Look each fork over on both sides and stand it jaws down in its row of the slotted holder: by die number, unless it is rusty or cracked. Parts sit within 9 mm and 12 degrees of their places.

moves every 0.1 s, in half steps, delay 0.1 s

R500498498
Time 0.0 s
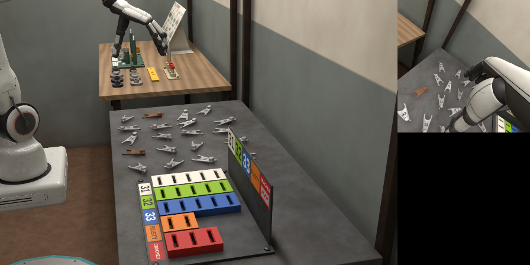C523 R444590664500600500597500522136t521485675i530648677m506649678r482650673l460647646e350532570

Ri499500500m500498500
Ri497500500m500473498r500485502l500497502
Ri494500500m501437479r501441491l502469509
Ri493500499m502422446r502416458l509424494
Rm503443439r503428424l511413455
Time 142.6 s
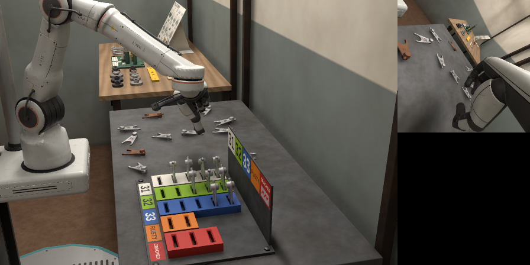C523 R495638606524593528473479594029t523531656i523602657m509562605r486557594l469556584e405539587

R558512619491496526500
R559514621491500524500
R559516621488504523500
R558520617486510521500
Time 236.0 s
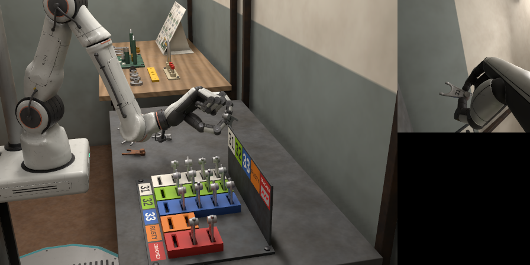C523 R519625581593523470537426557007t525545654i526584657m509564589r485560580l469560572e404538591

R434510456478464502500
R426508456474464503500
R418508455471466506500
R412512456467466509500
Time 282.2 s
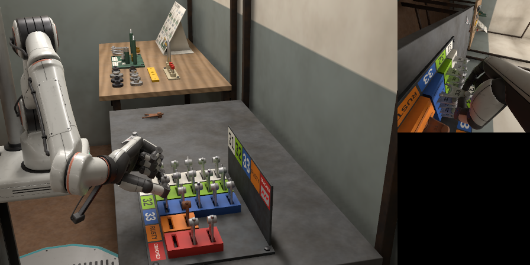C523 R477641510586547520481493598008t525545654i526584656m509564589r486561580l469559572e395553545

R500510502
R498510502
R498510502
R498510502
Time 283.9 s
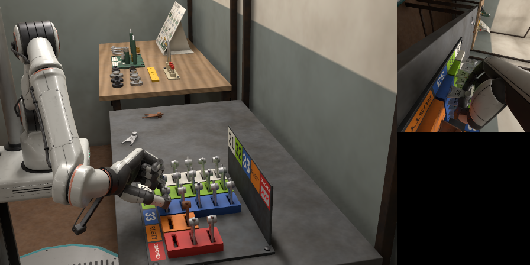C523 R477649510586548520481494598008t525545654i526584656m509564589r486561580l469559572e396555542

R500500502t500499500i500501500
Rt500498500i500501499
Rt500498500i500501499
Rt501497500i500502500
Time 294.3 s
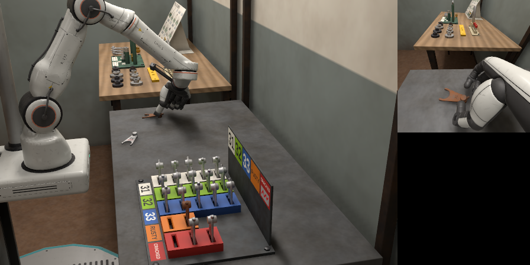C523 R455660694451587509518500598022t524536655i524597657m509562605r486557594l470556585e412544618

R490516500i500495500
R496506499t501502500i501495500
Rt501502500i501495500
Rt500502500i500495500
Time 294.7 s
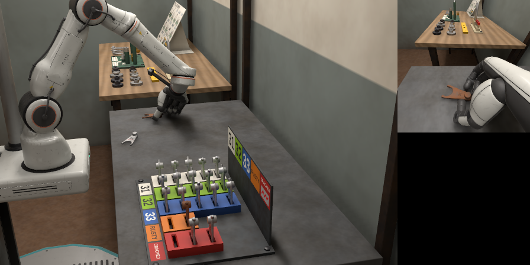C523 R453665695450586508517500599016t524540655i524592657m509562605r486557594l470556585e413545619

R498498498t500503500i501495500
Rt500503500i501495500
Rt500504500i501495500
Rt500501499i500498499
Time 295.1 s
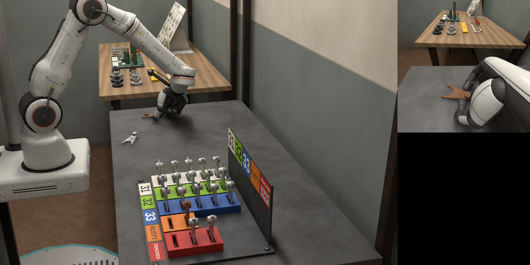C523 R453665695450586508517500598010t525543655i526586657m509562605r486557594l470556585e413545619

Rt500505497i500495497m500500497r500501497l500500498
Rt501509495i501491494m500500495r500500496l501500496
Rt501510496i502490495r500500496
Rt501511496i502489495m500500495r500500496l501501496
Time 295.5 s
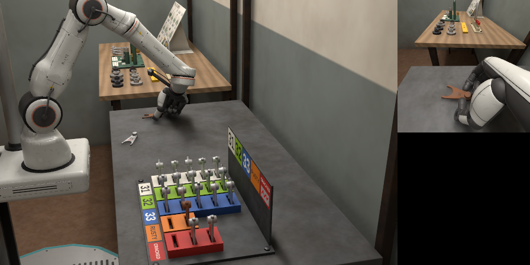C523 R453665695450586508517500598008t524544654i525584656m509562602r486557591l470556583e413545619

Rm500500496r500500496l501501496
Rm500500496r500501496
Rm500500496r500501496l500501497
R499496496502500498500m500500496r500501496l500501497
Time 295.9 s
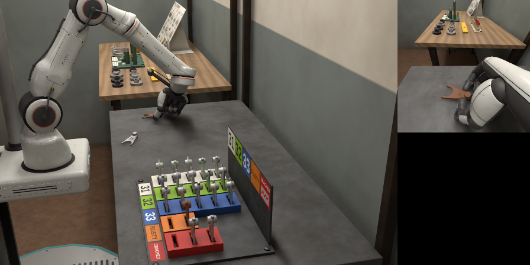C523 R453665695450586508517500598008t524544654i525584656m509562597r486557586l470557578e413545619

R501486485503500495500m500500496r499501496l500501497
R506472470504498491500m500500496r499501497l500501497
R515454442508498478500
R524442416511498465500m500501497r500502498l500501498
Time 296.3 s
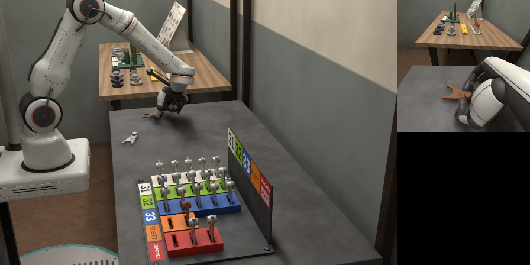C523 R454662692454588510517498599008t524544654i525584656m509562592r486558582l470558574e410543617

R529438400512500459500
R534440395512500457500
R534446393512500457500m500501500r499502499
R534450393512500457500
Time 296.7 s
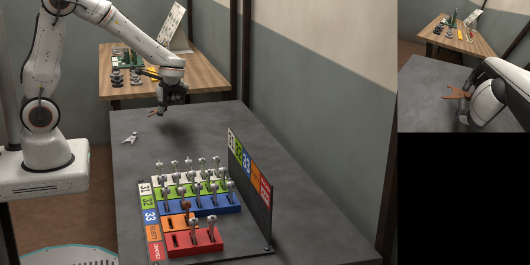C523 R461650672481596519514483598008t524544654i525584656m509563589r486560580l469559572e393534604

R533456391509500455500
R533460391509500455500
R535464391509502455500
R535468391509502453500
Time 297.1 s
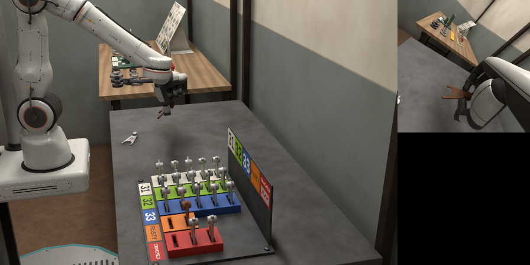C523 R471640650515595529507470595009t524544654i525584656m509564589r485561579l469559572e378532598

R534472393507502452500
R534472395506504450500
R535472397506504450500
R533472398507506452500
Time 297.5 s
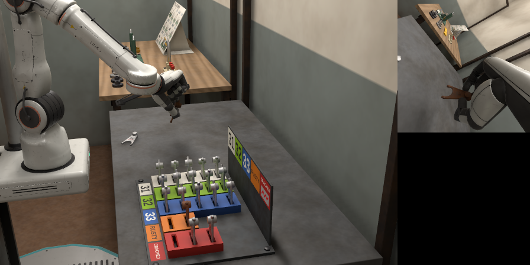C523 R480632627549580536496461592009t524544654i525584656m509564589r485561579l469559572e374531597

R532472396504508450500
R532470396502510449500
R532470396502512449500
R532470394504512450500
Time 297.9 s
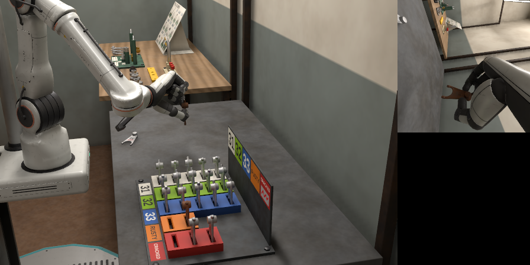C523 R488624605576554536486460591009t524544654i525584656m509564589r485561579l469559572e380532592

R531472398505510454500
R530472404505508456500
R520476427503508465500
R509484455500506478500
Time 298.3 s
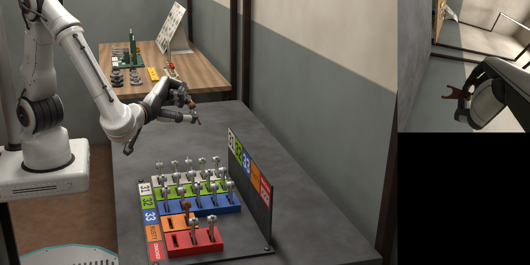C523 R495616583592522532478463590009t524544654i525584656m509564589r485561579l469559572e391535580

R502490481498504490500
hold
hold
R500500500500502500500
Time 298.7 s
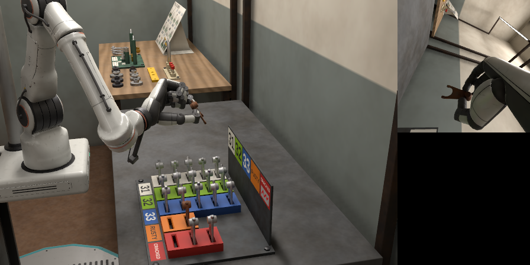C523 R496613577595513529477466591009t524544654i525584656m509564589r485561580l469559572e393537576

hold
R498498498
R495498485
R493498463498500502500
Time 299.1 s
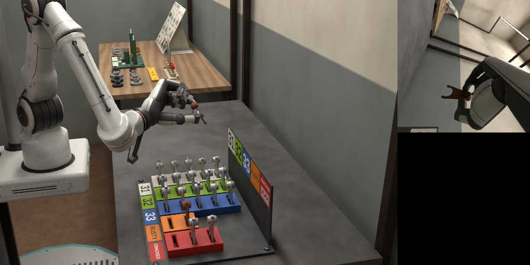C523 R496614577595513528478466591009t524544654i525584656m509564589r485561579l469559572e393537577

R486496431493498507500
R481494406488498513500
R478496390485500515500
R479500386481500518500
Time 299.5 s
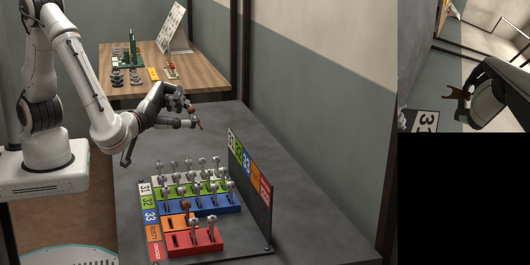C523 R493613563594519528479469592009t524544654i525584656m509564589r485561580l469559572e392538572

R478502382482500520500
R479506384484500520500
R479510384483500518500
R480514388481500518500
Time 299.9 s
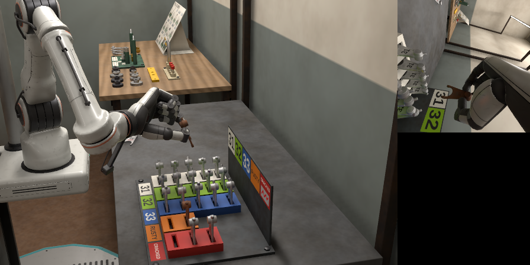C523 R488615537590535526481478596009t524544654i525584656m509564589r485561580l469559572e393541563

R480520390482500520500
R480528392482502520500
R481538394480502520500
R482548400478502521500
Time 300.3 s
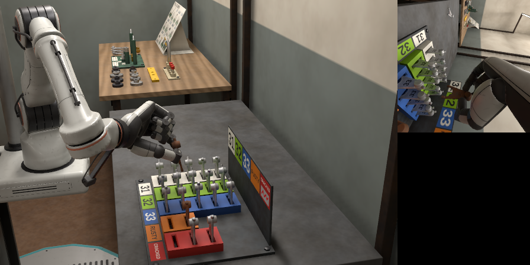C523 R483621513584550522482487597009t524544654i525584656m509564589r485561580l469559572e395548551

R485564417481502518500
R489576437486502513500
R495566464491502506500
R497544486
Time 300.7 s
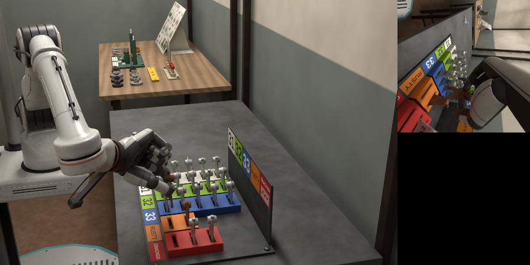C523 R480635494577562516482496598009t524544654i525584656m509564589r485561580l469559572e398558540

R500520498
R498506502
hold
hold
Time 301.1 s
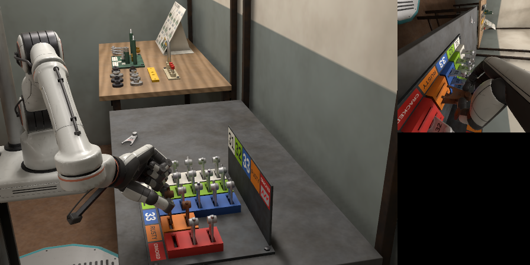C523 R479642492576563515483498598008t524544654i525584656m509564589r485561580l469559572e399561538

hold
hold
R501498504
hold
hold
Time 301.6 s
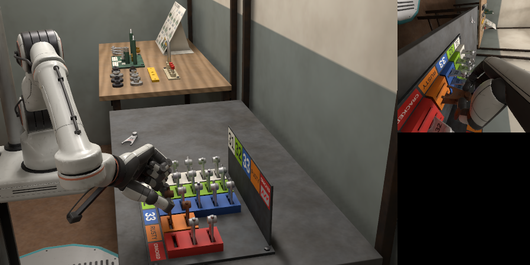C523 R479642492576563514483498599008t524544654i525584656m509564589r485561580l469559572e399560538

hold
R500502502500500502500
R501506504498498502500
R501508504498498502500
R498508502
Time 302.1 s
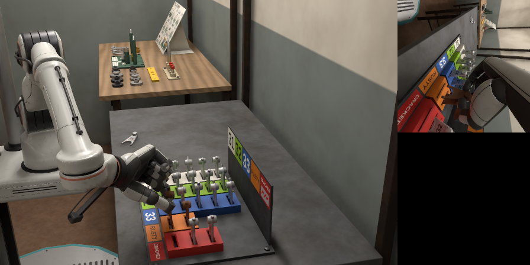C523 R480643492576564515482498598008t524544654i525584656m509564589r485561580l469559572e399560538

R498508502
R498510502
R500510502t502511496
R498510500
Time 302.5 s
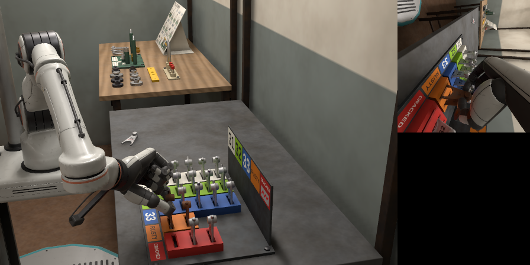C523 R479645492575564515482498598008t524544654i525584656m509564589r485561580l469559572e400561538

R498508502
R498508502
R498510502
R498510500
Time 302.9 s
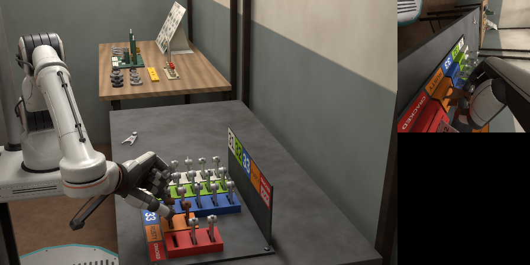C523 R479647492575564515482498598008t525544654i525584656m509564589r485561580l469559572e400562537

R500510500
R500508502
R498506502
R498502502
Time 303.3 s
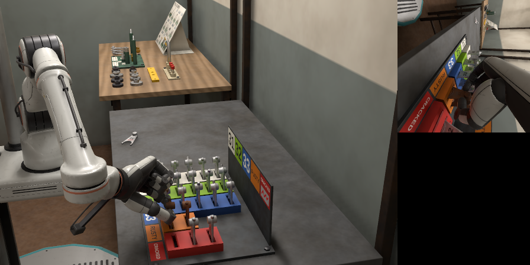C523 R480650492575564515482498598008t525544654i525584656m509564589r485561580l469559572e400563536

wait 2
Rt501506498i501494498
R500502502t500501500i500499500
Rt500499500i500501500
Rt500498500i500502500
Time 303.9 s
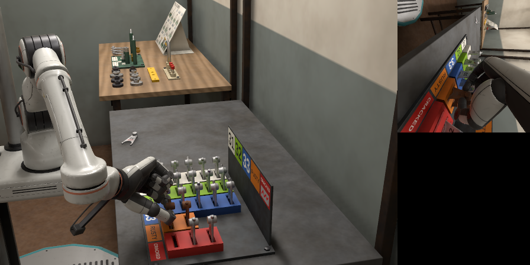C523 R479650492575564515482499598009t524544654i525585657m509564589r485561580l469559572e400563536

Rt501498500i500502500
Rt501497500i500502500
R498498502t500491502i499509499m500499505r500499502l500499502
R496494503t498488503i498514499m500498510r500500505l501497508
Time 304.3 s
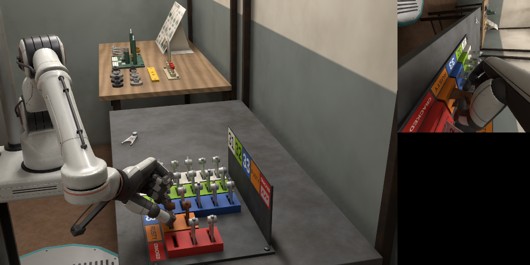C523 R480650492575564515482498598013t525541655i525587657m509564589r485561580l469559572e401563536

R488484500t498491502i498513501m500497511r500498506l500499506
R476472501t499497499m500499510r501495507l501499504
R460460522495494507500m500500506r500497507l501498504
R451456553491486516500m500501504r500499507l502498504
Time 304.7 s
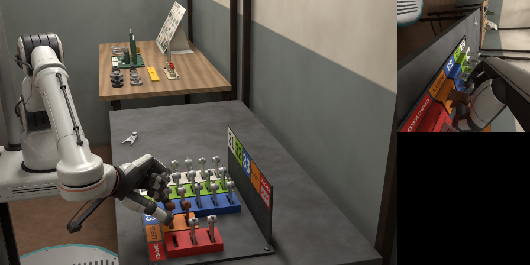C523 R477648492575564515482498598029t523530657i523601657m509561601r486559586l469557579e399561537

R458464588485482525500l501498504
R469476612482478532500r500500503l501500503
R476484625478478535500
R478488627477480537500l500501501
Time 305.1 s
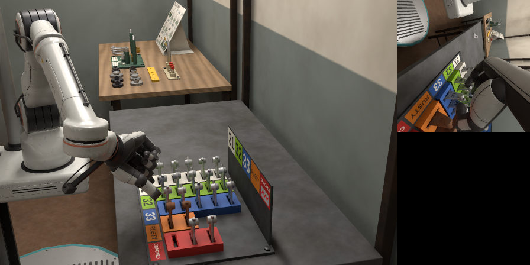C523 R468641509562577515471505595029t523531655i523602657m509562605r486557593l470555583e396547553

R476492627476482535500
R476496627476484533500
R477500629476484531500
R477506629478486531500
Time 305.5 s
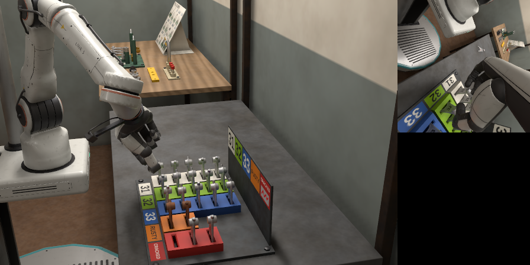C523 R462640535539592505457514589029t523531655i523602657m509562605r486557594l470555584e391536576

R478512627479486529500
R478516625481486526500
R480520622484484524500
R478524625486484523500
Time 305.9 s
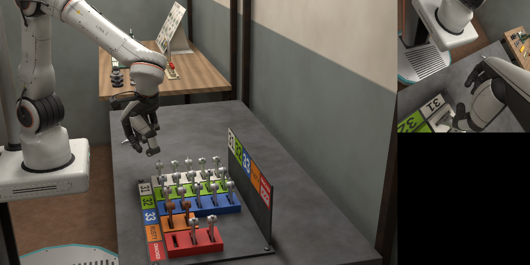C523 R456643561519598490445519581029t523531655i523602657m509562605r486557594l470556584e384533591

R478524623486484523500
R477522619489484525500
R475524621491484526500
R473524622491484526500
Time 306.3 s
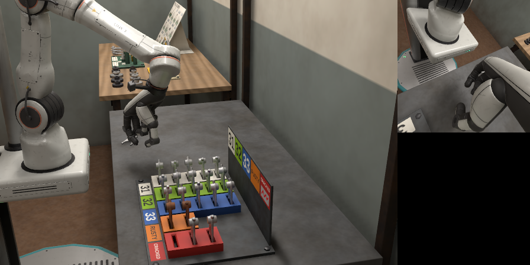C523 R451648586504598479432518571029t523531655i523602657m509562605r486557594l470556584e384532595

R473522620491482526500
R473520620489480529500
R471518622489480527500
R471518622489480525500
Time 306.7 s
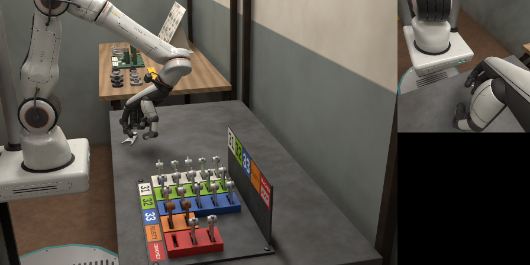C523 R444652612489594468420510559029t523531655i523602657m509562605r486557594l470556584e395535602

R473518620490480522500
R478518615490480520500
R485518580495486513500
R491518549499492506500
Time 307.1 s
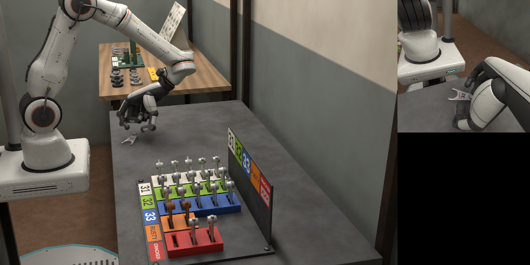C523 R439655637480587456411502545029t523531655i523602657m509562605r486557594l470556584e408541616

R494512522
hold
hold
hold
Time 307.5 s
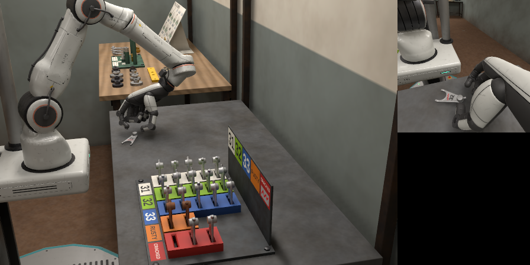C523 R437658644479586454409500541029t523531655i523602657m509562605r486557594l470556584e411544621

R500498498
hold
R499498496
R499498494
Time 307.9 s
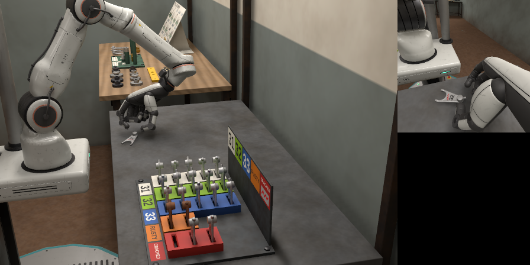C523 R437658644479587455409500541029t523531655i523602657m509562605r486557594l470556584e411544621

hold
hold
hold
R499508494t501505499i501495499
R495516487
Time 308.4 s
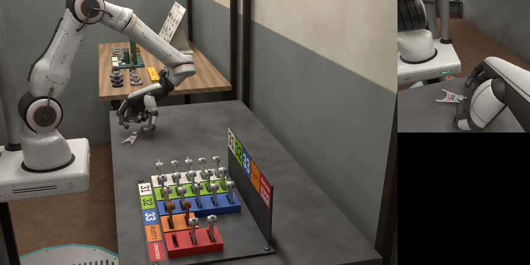C523 R437658643479587455409500541029t523531655i523602657m509562605r486557594l470556584e410544621

R493522483
R493526483t500505500i500495500
R495524487i500495500
R496516491t500504500i500495500
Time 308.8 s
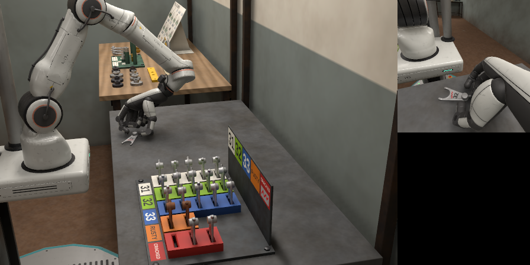C523 R436663640479587455409500541021t524536654i524596657m509562605r486557594l470556584e412545621

R497506495i501495500
Rt501502500i501495500
Rt500502500i500495500
Rt500503500i500495500
